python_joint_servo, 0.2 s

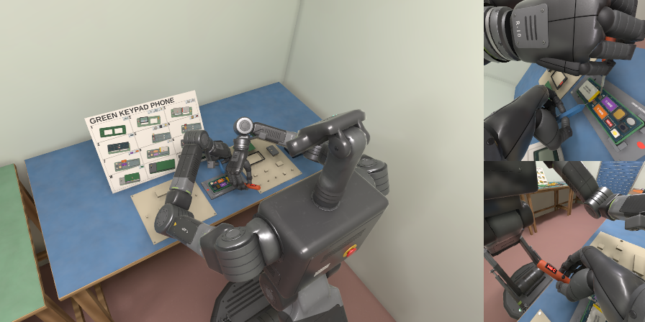R joints 58 21 -59 86 105 -100 -36, 339 -39 80, -50 -17 -85, -33 94 1, 13, tips 15 32 124, 21 59 125, 4 60 125, -12 60 121, -28 56 109. L joints 53 12 -47 79 68 -78 -56, 509 -21 40, 17 -2 -99, 13 99 0, 2, tips 18 -35 107, 18 -58 108, 6 -45 63, -10 -43 56, -22 -42 51. Torso joints 294. Base. Camera -214 440 1015, 53 -42 -74, -54 -84 9
right.servo_j([1.015, 0.368, -1.029, 1.498, 1.831, -1.744, -0.636])
right.gripper.move(0.013)
right.move_thumb(0.015, 0.032, 0.124)
right.move_index(0.021, 0.059, 0.125)
right.move_middle(0.004, 0.060, 0.125)
right.move_ring(-0.012, 0.060, 0.121)
right.move_little(-0.028, 0.056, 0.109)
left.servo_j([0.929, 0.211, -0.819, 1.374, 1.184, -1.362, -0.969])
left.gripper.move(0.002)
left.move_thumb(0.018, -0.035, 0.107)
left.move_index(0.018, -0.058, 0.108)
left.move_middle(0.006, -0.045, 0.063)
left.move_ring(-0.010, -0.043, 0.056)
left.move_little(-0.022, -0.042, 0.051)
torso.move(0.294)
base.move(0.000, 0.000, 0.000)

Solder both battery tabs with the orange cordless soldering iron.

right.servo_j([1.018, 0.362, -1.045, 1.497, 1.795, -1.737, -0.651])
right.gripper.move(0.000)
right.move_thumb(0.016, 0.051, 0.118)
right.move_index(0.020, 0.048, 0.121)
right.move_middle(0.004, 0.055, 0.123)
right.move_ring(-0.012, 0.058, 0.121)
left.servo_j([0.924, 0.220, -0.824, 1.398, 1.192, -1.381, -0.964])
left.gripper.move(0.000)
left.move_thumb(0.018, -0.040, 0.104)
left.move_index(0.019, -0.051, 0.104)
left.move_middle(0.006, -0.044, 0.064)
left.move_ring(-0.010, -0.042, 0.057)
left.move_little(-0.021, -0.042, 0.051)
